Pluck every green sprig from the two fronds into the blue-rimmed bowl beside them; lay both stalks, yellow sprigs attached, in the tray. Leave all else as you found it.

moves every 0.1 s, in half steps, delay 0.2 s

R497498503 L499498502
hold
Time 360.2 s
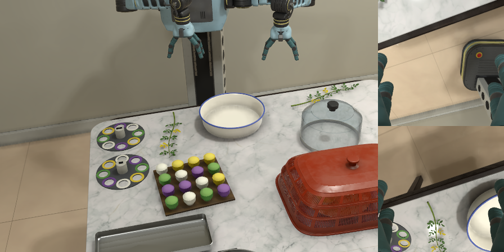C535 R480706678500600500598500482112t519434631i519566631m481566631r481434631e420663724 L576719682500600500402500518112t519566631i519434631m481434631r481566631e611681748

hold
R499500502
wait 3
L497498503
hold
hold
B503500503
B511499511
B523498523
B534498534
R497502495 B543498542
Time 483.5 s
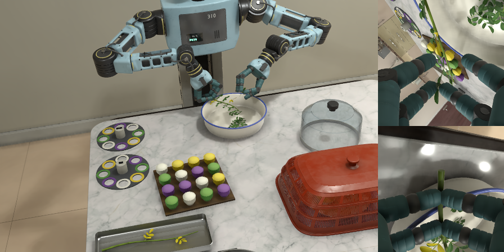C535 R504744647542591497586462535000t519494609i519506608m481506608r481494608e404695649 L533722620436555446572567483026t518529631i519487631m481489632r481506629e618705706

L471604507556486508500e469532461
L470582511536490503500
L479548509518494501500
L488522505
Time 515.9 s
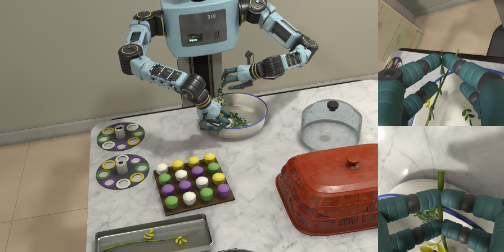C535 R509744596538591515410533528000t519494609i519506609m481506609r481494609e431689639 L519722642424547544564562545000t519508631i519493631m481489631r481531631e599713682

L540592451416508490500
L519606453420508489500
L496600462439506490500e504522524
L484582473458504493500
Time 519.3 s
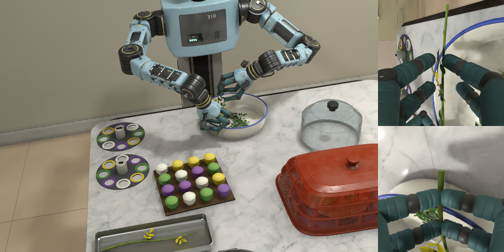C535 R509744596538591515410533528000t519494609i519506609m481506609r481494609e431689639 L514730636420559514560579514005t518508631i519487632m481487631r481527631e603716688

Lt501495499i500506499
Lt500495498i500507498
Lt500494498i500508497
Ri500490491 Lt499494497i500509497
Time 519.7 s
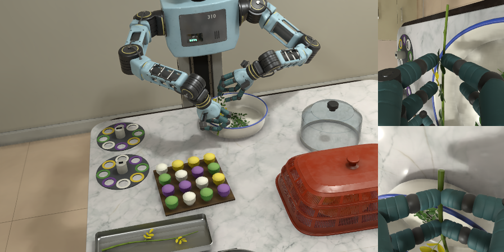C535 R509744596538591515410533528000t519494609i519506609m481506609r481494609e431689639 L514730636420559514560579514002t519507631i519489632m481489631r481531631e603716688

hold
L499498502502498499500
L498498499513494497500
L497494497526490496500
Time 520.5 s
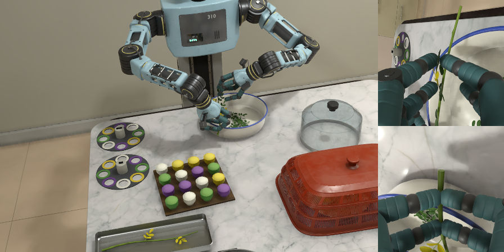C535 R509744596538591515410533528000t519494609i519506609m481506609r481494609e431689639 L513729636420557518560574530000t518506630i519490632m481489631r481531631e602716686

L497488497534486497500
L499484498521492497500
L516478496
L535474495
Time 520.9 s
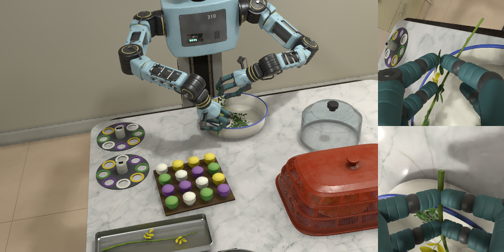C535 R509744596538591515410533528000t519494609i519506609m481506609r481494609e431689639 L513727635419554523557563553000t518506630i519490632m481489631r481531631e600715684

L556474492490504499500
L571482490478510498500
L576514487452522494500
L568550485432532490500
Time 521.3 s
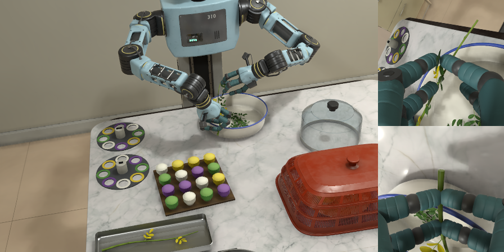C535 R509744596538591515410533528000t519494609i519506609m481506609r481494609e431689639 L521723634420556523559563550000t518506630i519490632m481489631r481531631e602713685

L546586481424536488500e516508527
L523600475429534487500
L498596475447526490500
L485580478465518493500
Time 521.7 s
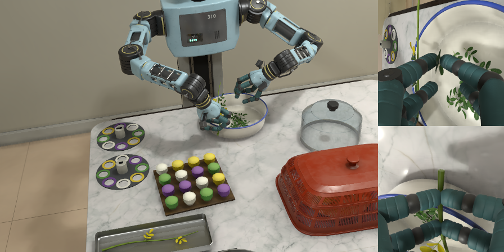C535 R509744596538591515410533528000t519494609i519506609m481506609r481494609e431689639 L531735630427567513568573510000t518506630i519490632m481489631r481531631e606714689

L485550486481508495500
L491524496
hold
hold
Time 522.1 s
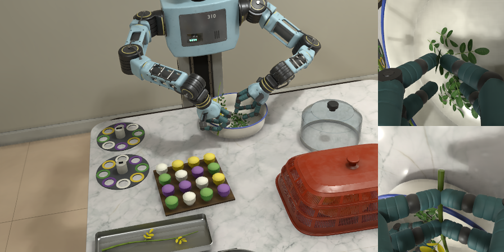C535 R509744596538591515410533528000t519494609i519506609m481506609r481494609e431689639 L529746626430571508570571493000t518506630i519490632m481489631r481531631e604717689

hold
Lt501500500i500502499
L500494500t501500500i500501500
L505476497501498502500t500501500i500499500m500499500r500501500
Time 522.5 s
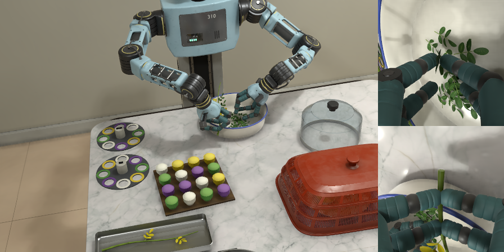C535 R509744596538591515410533528000t519494609i519506609m481506609r481494609e431689639 L529746626430571507571570493001t518507631i519490633m481489631r481531631e604717690

L510452492505494505500t499503500i500497500m500496500r500504500
L505422489508488510500t499505500i500495500m500494500r500506500
L492406492513482514500t500511500i500490499m500493500r500503500
L463412499516478517500i500493499r500498500
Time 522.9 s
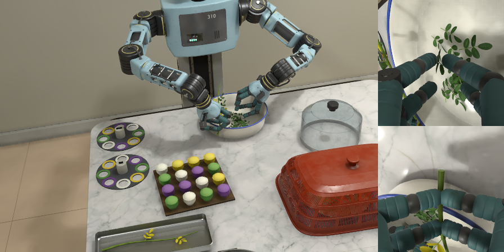C535 R509744596538591515410533528000t519494609i519506609m481506609r481494609e431689639 L530741625428570506569572496005t518509631i519487633m481487631r481533631e604716689

L438436507516478517500i500496499r500494500
L428478508511484513500r500492500
L430512506506492508500i500500499r500490500
L447528505r500490499e482514489
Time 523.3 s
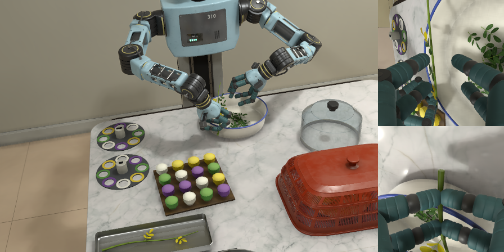C535 R509744596538591515410533528000t519494609i519506609m481506609r481494609e431689639 L522727625422562503562578512023t518519631i519480632m481481631r481530631e603714687

L462526504r500492500
L481516503
Lr500497500
hold
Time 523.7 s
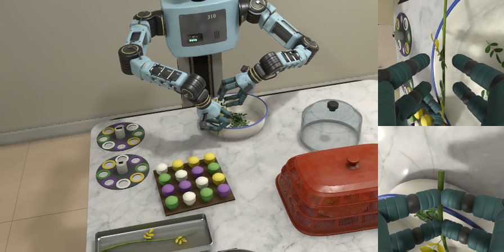C535 R509744596538591515410533528000t519494609i519506609m481506609r481494609e431689639 L514731626421561502560579513023t518519631i519480631m481481631r481521631e601716685

hold
hold
hold
hold
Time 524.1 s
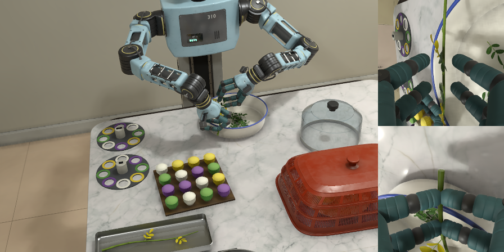C535 R509744596538591515410533528000t519494609i519506609m481506609r481494609e431689639 L514732626421561502560579513023t518519631i519480631m481481631r481519631e600717685

hold
hold
Lt500494501i500504501m500505500r500506500
hold
Lt500493501i500504501m500505500r500506500
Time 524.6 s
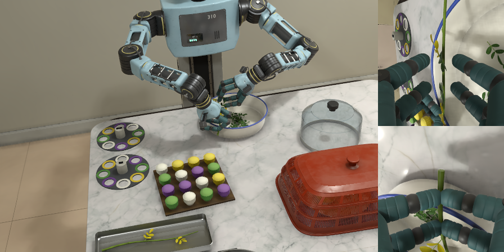C535 R509744596538591515410533528000t519494609i519506609m481506609r481494609e431689639 L514732626421561502560579513022t518519631i519480631m481481631r481519631e600717685

Lt500493500i500505500m500505500r500506500
Lt500495499i500506499r500506500
Li500507499r500505500
Lt500497499i500507499
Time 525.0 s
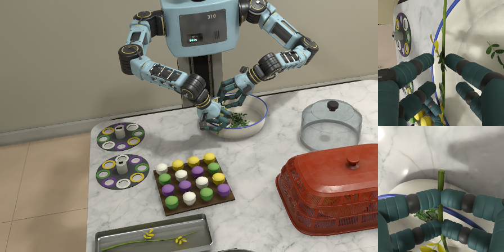C535 R509744596538591515410533528000t519494609i519506609m481506609r481494609e431689639 L514732626421561502560579513008t518510632i519486632m481487631r481527631e600717685

Lt501496499i500505499
Lt501495498i500506498
Lt501494498i500508497
hold
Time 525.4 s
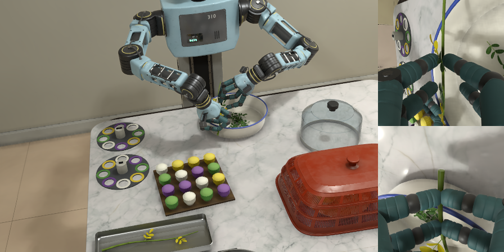C535 R509744596538591516410533528000t519494609i519506609m481506609r481494609e431689639 L514732626421561502560579513002t519509631i519490631m481489631r481531631e600717685

Lt500494498i500509497
Lt499494497
L499498502502498501500
L498496501513494499500
L496494499527488501500
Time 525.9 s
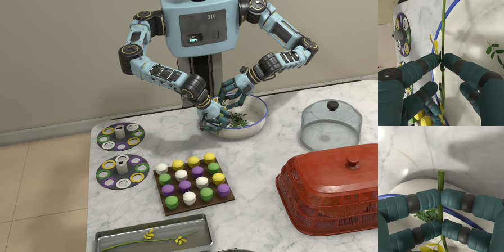C535 R509744596538591516410533528000t519494609i519506609m481506609r481494609e431689639 L514732626421561502560579513000t519508631i519491632m481489631r481531631e600717685

L497492497539484502500
L497492497543480501500
L497492497546480500500
L495492497544480499500
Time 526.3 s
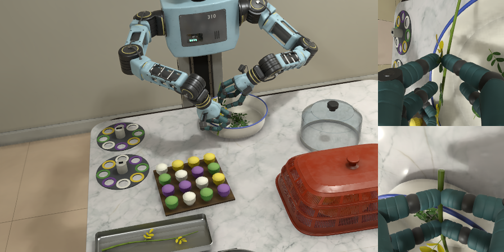C535 R509744596538591515410533528000t519494609i519506609m481506609r481494609e431689639 L513731625420559507558574533000t518508631i519491632m481489631r481531631e599716683

L497488497535486501500
L501484498520490501500
L515476500510496501500
L531472500502498501500
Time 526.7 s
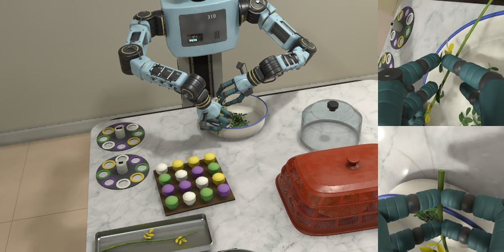C535 R509744596538591515410533528000t519494609i519506609m481506609r481494609e431689639 L513729625419557512554565553000t518508631i519491632m481489631r481531631e597716681

L556470500492506498500
L570478500480514497500
L575508499461528492500
L566542499441542489500
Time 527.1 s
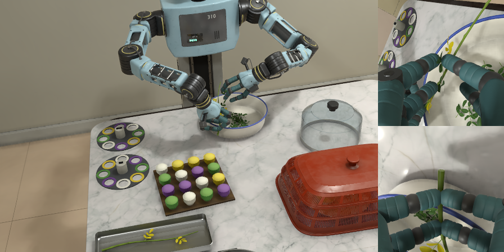C535 R509744596538591515410533528000t519494609i519506609m481506609r481494609e431689639 L519725624419557512554565553000t518508631i519491632m481489631r481531631e599714682

Rt500506495i500489490 L544576499433548487500e511508520
L522596502438546486500
L499594504453534490500
L486580505469522492500
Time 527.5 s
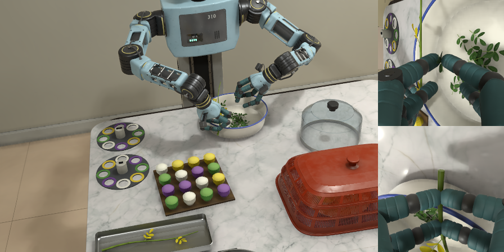C535 R509744596538591515410533528000t519494609i519506609m481506609r481494609e431689639 L530733624425566510566573516000t518508631i519491632m481489631r481531631e603713685

L484550504483510495500
hold
hold
hold
